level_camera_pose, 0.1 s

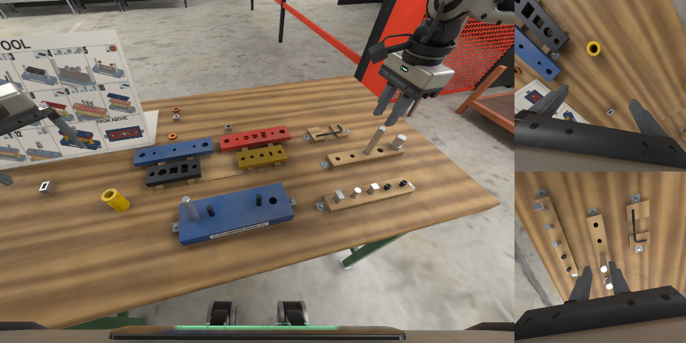R 297 268 375, 0 100 0, -24 0 97, 31. L -410 272 244, 0 100 0, -64 0 -77, 110. Base. Head 0 52. Camera 1283, 0 79 62, 100 0 0
R574567344500600500476500597031 L397568311500600500436500423110 B500500500 E500500

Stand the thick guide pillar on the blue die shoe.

R579569346501600500476500597031
